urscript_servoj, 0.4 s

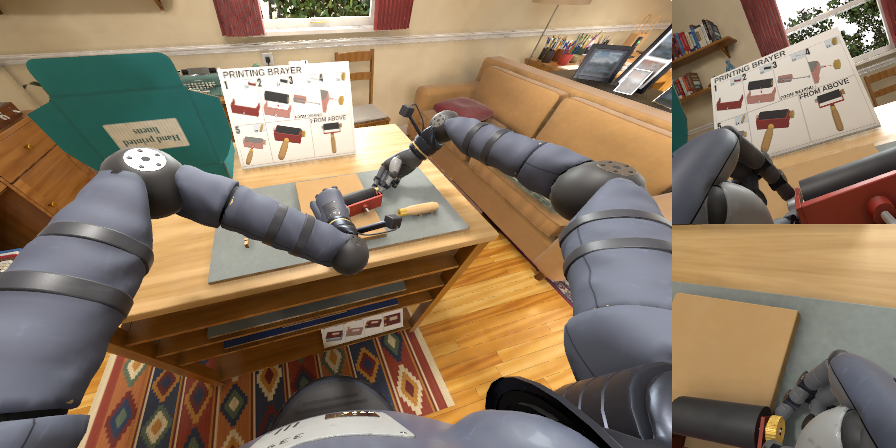R joints 87 42 -93 61 127 -73 25, 594 -200 51, -56 60 -56, 79 21 -57, 8, tips 15 31 124, 16 65 125, 7 44 67, -10 40 59, -21 40 54. L joints 95 -1 -118 105 18 -100 141, 546 -75 53, 66 -15 -73, -73 -31 -60, 2, tips 16 -35 123, 16 -60 125, 7 -44 68, -10 -41 61, -21 -40 56. Torso joints 612. Head -8 49. Camera 118 -10 464, 66 -10 -75, -14 -99 0
servoj([1.5168, 0.7395, -1.6314, 1.0658, 2.2236, -1.2694, 0.4343]) # right
rq_move(233) # right
set_thumb([0.015, 0.031, 0.124]) # right
set_index([0.016, 0.065, 0.125]) # right
set_middle([0.007, 0.044, 0.067]) # right
set_ring([-0.010, 0.040, 0.059]) # right
set_little([-0.021, 0.040, 0.054]) # right
servoj([1.6541, -0.0131, -2.0539, 1.8383, 0.3223, -1.7539, 2.4631]) # left
rq_move(251) # left
set_thumb([0.016, -0.035, 0.123]) # left
set_index([0.016, -0.060, 0.125]) # left
set_middle([0.007, -0.044, 0.068]) # left
set_ring([-0.010, -0.041, 0.061]) # left
set_little([-0.021, -0.040, 0.056]) # left
set_torso([0.612])
set_head([-0.1441, 0.8502])

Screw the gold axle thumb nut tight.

servoj([1.5160, 0.7376, -1.6317, 1.0636, 2.2227, -1.2710, 0.4318]) # right
rq_move(255) # right
set_thumb([0.016, 0.036, 0.123]) # right
set_index([0.015, 0.062, 0.124]) # right
set_middle([0.007, 0.045, 0.064]) # right
set_ring([-0.011, 0.042, 0.058]) # right
set_little([-0.021, 0.041, 0.052]) # right
servoj([1.6514, -0.0146, -2.0558, 1.8329, 0.3243, -1.7510, 2.4619]) # left
rq_move(255) # left
set_thumb([0.017, -0.042, 0.122]) # left
set_index([0.017, -0.047, 0.121]) # left
set_middle([0.007, -0.044, 0.066]) # left
set_ring([-0.010, -0.042, 0.059]) # left
set_little([-0.021, -0.041, 0.055]) # left
